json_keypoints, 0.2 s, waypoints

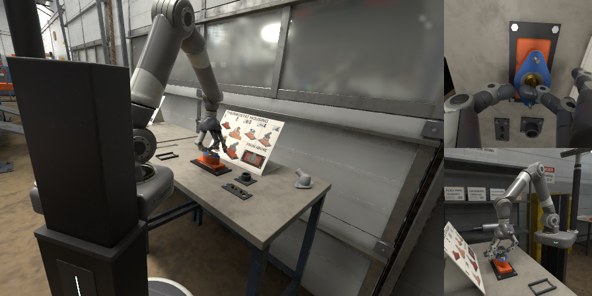R 494 -102 94, -4 2 -100, 86 -51 -4, 6, tips 0 -17 157, 30 100 174, 0 12 161, -30 100 174. Base. Camera -426 -398 435, 92 22 -31, 26 -96 8
{"arm": {"points": [498.7, -103.7, 214.2, 482.4, -95.3, 94.9, 504.7, -108.4, 93.8], "thumb": [0.0, -16.9, 157.3], "index": [30.3, 99.9, 173.8], "middle": [0.0, 12.3, 160.6], "ring": [-30.3, 100.4, 174.1]}, "base": [0.0, 0.0, 0.000]}

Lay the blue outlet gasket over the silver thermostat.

{"arm": {"points": [490.9, -108.0, 238.1, 470.2, -95.9, 118.5, 507.5, -118.0, 117.7], "thumb": [0.0, -28.5, 157.3], "index": [30.3, 110.9, 167.3], "middle": [0.0, 24.9, 160.1], "ring": [-30.3, 111.4, 167.1]}}
